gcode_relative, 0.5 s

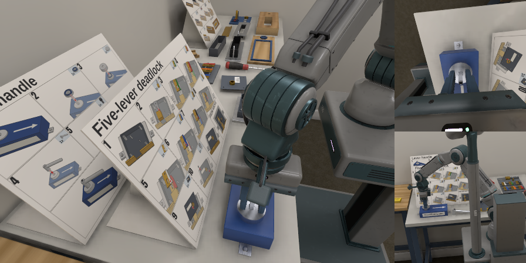R 389 447 70, 1 0 -100, 100 0 1, 22. Base. Camera 420 712 452, 21 -74 -64, -97 -26 -2

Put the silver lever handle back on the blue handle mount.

G91 G1 X-6.6 Y-46.9 Z60.7 A2.8 B0.2 C0.0 S34.2
